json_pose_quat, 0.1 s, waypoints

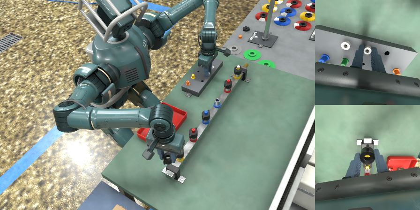R 494 -333 154, 0 0 -100, -97 -23 0, 31. L 360 205 46, 0 0 -100, 2 -100 0, 18. Base. Camera 829 -722 986, -44 50 -74, 82 56 -11
{"right": {"position": [0.494, -0.333, 0.154], "rotation": [0.001, -0.784, 0.620, -0.002], "gripper": 0.031}, "left": {"position": [0.360, 0.205, 0.046], "rotation": [0.001, -1.000, -0.008, 0.001], "gripper": 0.018}, "base": [0.000, 0.000, 0.000]}

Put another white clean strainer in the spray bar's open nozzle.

{"right": {"position": [0.494, -0.332, 0.155], "gripper": 0.000}, "left": {"position": [0.363, 0.201, 0.094], "gripper": 0.013}, "base": [0.000, 0.001, 0.000]}
